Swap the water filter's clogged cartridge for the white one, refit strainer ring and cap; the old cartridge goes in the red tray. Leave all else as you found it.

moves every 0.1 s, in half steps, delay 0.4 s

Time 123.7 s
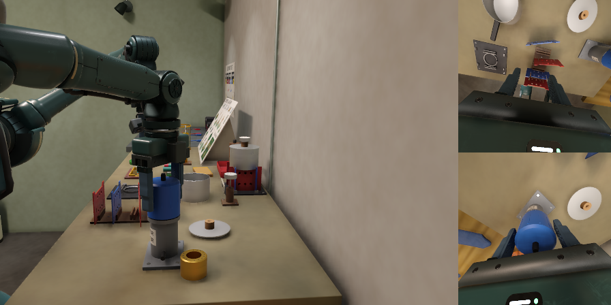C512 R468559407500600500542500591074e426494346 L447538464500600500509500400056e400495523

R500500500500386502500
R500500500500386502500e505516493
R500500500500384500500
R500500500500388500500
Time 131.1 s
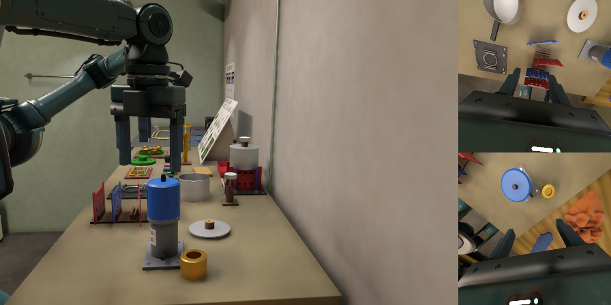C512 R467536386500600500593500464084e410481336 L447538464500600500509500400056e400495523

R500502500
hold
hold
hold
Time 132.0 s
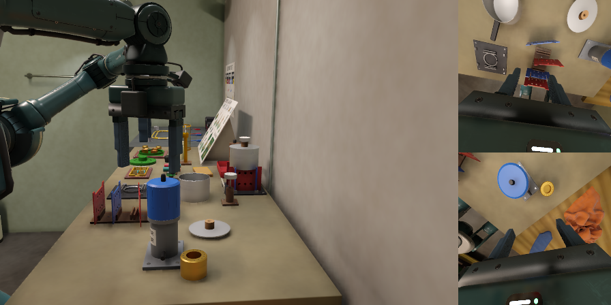C512 R466536385500600500593500464084e409481335 L447538464500600500509500400056e400495523

hold
hold
hold
hold
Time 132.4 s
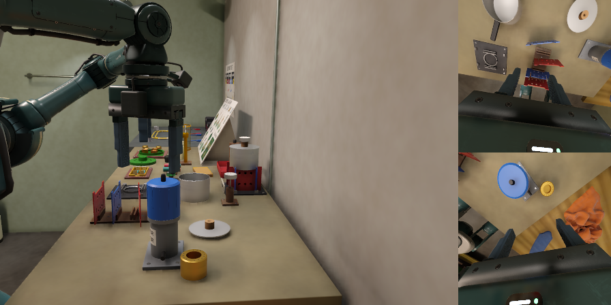C512 R466536385500600500593500464084e409481335 L447538464500600500509500400056e400495523

done
